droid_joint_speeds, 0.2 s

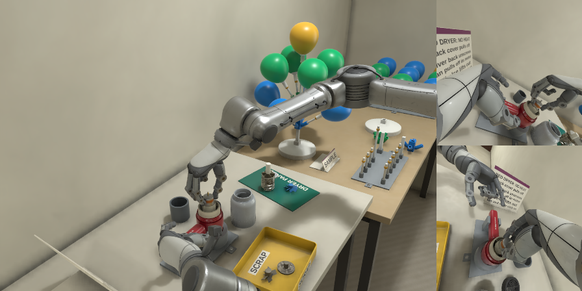R joints 81 35 -76 93 76 -50 18, 692 60 149, 0 -1 -100, 50 86 0, 20, tips 15 32 134, 26 69 136, 6 68 135, -11 43 70. L joints 17 52 -34 119 16 -27 115, 645 185 151, 32 -88 -34, -94 -34 0, 54, tips 11 -3 134, 16 -99 135, 7 -47 80, -11 -44 71. Torso joints 691. Base. Camera 158 702 735, 54 -70 -46, -80 -59 -4

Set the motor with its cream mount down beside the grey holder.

[0.08, 0.04, 0.06, 0.04, 0.09, -0.08, 0.00, 0.95, 0.001, 0.023, -0.005, -0.001, -0.018, -0.003, -0.001, -0.007, -0.005, 0.000, 0.000, -0.009, 0.00, 0.00, 0.00, 0.01, 0.00, 0.00, 0.00, 0.48, 0.000, 0.000, 0.000, 0.000, 0.000, 0.000, 0.000, 0.000, 0.000, 0.000, 0.000, 0.000, 0.000, 0.000, 0.000, 0.00]
